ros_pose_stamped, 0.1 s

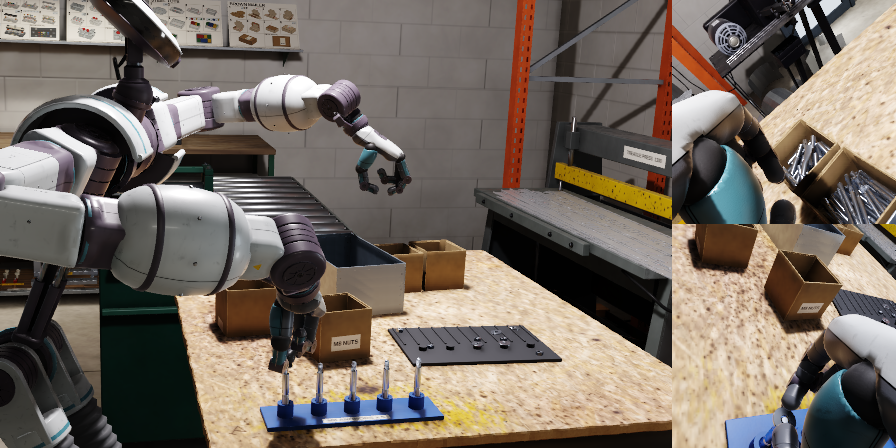R 429 -399 88, -12 3 -99, 35 93 -2, 6, tips 24 38 133, 27 74 135, 8 55 83. L 617 423 222, 0 0 -100, -100 0 0, 8, tips 24 -38 133, 26 -79 136, 9 -54 93. Base. Camera 481 -1726 615, 1 98 -21, 100 0 4
right_pose: {position: {x: 0.4294, y: -0.3994, z: 0.0883}, orientation: {x: -0.180, y: -0.982, z: -0.001, w: 0.063}}
right_gripper: {position: 0.0057}
right_thumb: {thumb_x: 0.0244, thumb_y: 0.0380, thumb_z: 0.1328}
right_index: {index_x: 0.0273, index_y: 0.0738, index_z: 0.1349}
right_middle: {middle_x: 0.0084, middle_y: 0.0545, middle_z: 0.0830}
left_pose: {position: {x: 0.6168, y: 0.4226, z: 0.2219}, orientation: {x: 0.707, y: -0.707, z: 0.001, w: 0.000}}
left_gripper: {position: 0.0077}
left_thumb: {thumb_x: 0.0242, thumb_y: -0.0381, thumb_z: 0.1335}
left_index: {index_x: 0.0260, index_y: -0.0786, index_z: 0.1359}
left_middle: {middle_x: 0.0089, middle_y: -0.0538, middle_z: 0.0925}
base: {forward: 0.0000, left: 0.0000, turn_left: 0.000}

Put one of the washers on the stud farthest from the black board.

right_pose: {position: {x: 0.4291, y: -0.3994, z: 0.0872}, orientation: {x: -0.181, y: -0.983, z: 0.006, w: 0.010}}
right_gripper: {position: 0.0000}
right_thumb: {thumb_x: 0.0249, thumb_y: 0.0409, thumb_z: 0.1317}
right_index: {index_x: 0.0277, index_y: 0.0712, index_z: 0.1338}
right_middle: {middle_x: 0.0084, middle_y: 0.0545, middle_z: 0.0834}
left_pose: {position: {x: 0.6165, y: 0.4225, z: 0.2219}, orientation: {x: 0.707, y: -0.707, z: 0.001, w: 0.000}}
left_thumb: {thumb_x: 0.0243, thumb_y: -0.0379, thumb_z: 0.1335}
left_middle: {middle_x: 0.0089, middle_y: -0.0539, middle_z: 0.0921}
